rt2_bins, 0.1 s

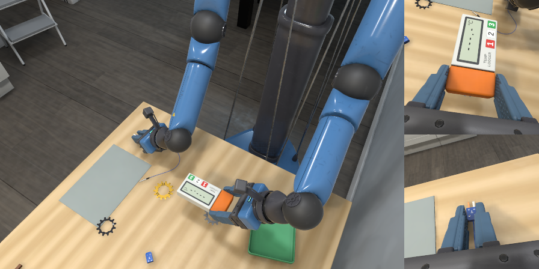R 459 -307 18, -7 -80 -59, -100 9 0, 15. L 564 66 121, 1 -73 -68, -100 -2 0, 65. Base. Camera 865 182 820, -52 -31 -79, -52 85 1

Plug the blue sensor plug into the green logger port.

0 128 128 133 128 128 128 255 127 126 128 128 128 128 104 128 128 128
